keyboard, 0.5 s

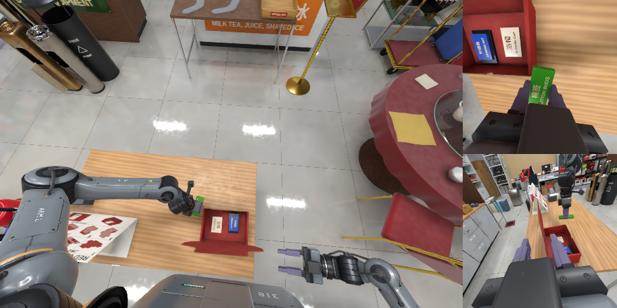R 178 661 -148, -96 26 6, 6 0 100, 42. L -173 834 42, 11 99 -2, -96 11 26, 38. Base. Head 6 69. Camera 1769, 0 93 36, 100 0 0

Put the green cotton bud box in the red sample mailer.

L> d78 f18 s76 q10 x12
